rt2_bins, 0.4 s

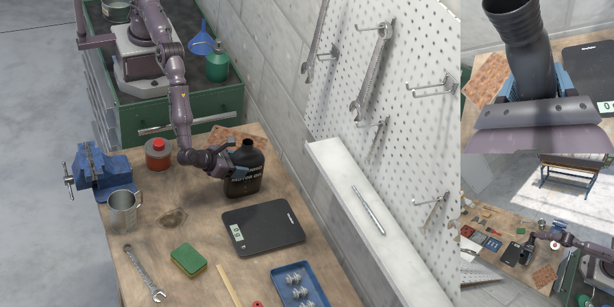R 540 140 129, 1 89 -45, 100 -1 0, 56. Camera 1670 -395 1460, -64 28 -72, 34 94 7

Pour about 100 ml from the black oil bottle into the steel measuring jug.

0 128 127 147 128 128 128 130
